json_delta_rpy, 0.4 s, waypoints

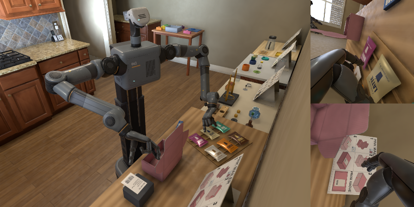R 600 -308 299, 60 -22 -77, 35 94 0, 96, tips 17 -13 122, 29 106 123, 6 107 125, -13 40 67. L 451 326 67, 58 -3 -82, -5 100 -7, 64, tips 17 9 123, 28 -100 126, 6 -44 75, -13 -40 67. Base. Camera 1124 -607 971, -69 48 -54, 58 82 -2

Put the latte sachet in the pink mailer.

{"right": {"position": {"x": 0.0, "y": -0.1, "z": 0.1}, "rotation": {"roll": 0.0, "pitch": -0.1, "yaw": 0.0}, "thumb": {"thumb_x": -0.1, "thumb_y": 0.2, "thumb_z": 0.1}, "index": {"index_x": 0.0, "index_y": -0.1, "index_z": 0.0}, "middle": {"middle_x": 0.0, "middle_y": -0.1, "middle_z": 0.0}, "ring": {"ring_x": 0.1, "ring_y": 0.0, "ring_z": -0.2}}, "left": {"position": {"x": 2.4, "y": 0.6, "z": -48.4}, "rotation": {"roll": 0.1, "pitch": 0.0, "yaw": 0.1}, "thumb": {"thumb_x": -0.1, "thumb_y": 0.2, "thumb_z": 0.7}, "index": {"index_x": 0.3, "index_y": -1.6, "index_z": -0.1}, "middle": {"middle_x": 0.0, "middle_y": -0.1, "middle_z": 0.0}, "ring": {"ring_x": 0.1, "ring_y": 0.6, "ring_z": -0.6}}}
